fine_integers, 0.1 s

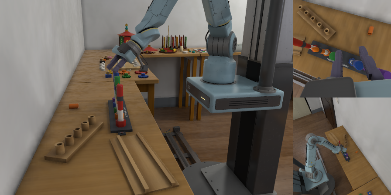R 553 163 176, 68 29 -67, 47 -88 11, 33. Base. Camera 595 1098 361, -16 -94 -30, -99 17 0
55331,16257,17637,-26815,-7443,-12240,3297,0,0,0

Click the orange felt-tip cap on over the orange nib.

58962,15056,18219,-29115,-8181,-11575,3296,-2,-4,-1
